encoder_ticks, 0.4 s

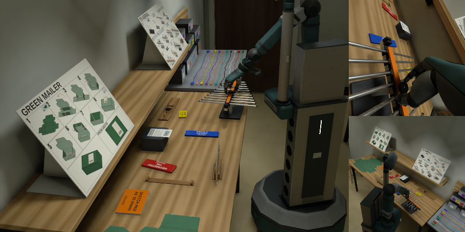R joints -81 -6 142 3 -23, 123 397 154, 25 8 -97, -16 99 4, 20, tips 15 22 124, 15 71 125, 7 44 74. Torso joints 518. Base. Camera -1791 971 1025, 88 -12 -45, -16 -98 -7
1128,1979,3663,2078,1787,20,15,22,124,15,71,125,7,44,74,518,0,0,2048

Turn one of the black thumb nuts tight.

1121,1977,3664,2081,1703,20,15,22,124,15,71,125,7,44,74,518,0,0,2048
